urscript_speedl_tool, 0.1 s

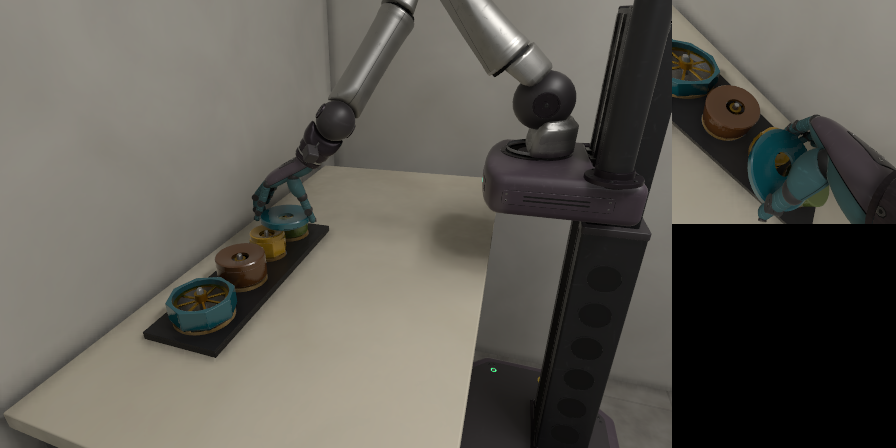R -131 381 862, -4 100 1, -98 -4 18, 96, tips 14 -16 122, 21 106 124, 4 106 125, -12 103 122, -28 100 105. Base. Camera 490, -2 42 91, 100 5 0

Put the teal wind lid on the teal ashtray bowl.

speedl(in_tool([0.215, 0.098, -0.008, 0.02, 0.01, -0.33]), a=5)
rq_move(11)
set_thumb([0.000, 0.000, 0.000])
set_index([0.000, 0.000, 0.000])
set_middle([0.000, 0.000, 0.000])
set_ring([0.000, 0.000, 0.000])
set_little([0.000, 0.000, 0.000])
set_base([0.000, 0.000, 0.00])
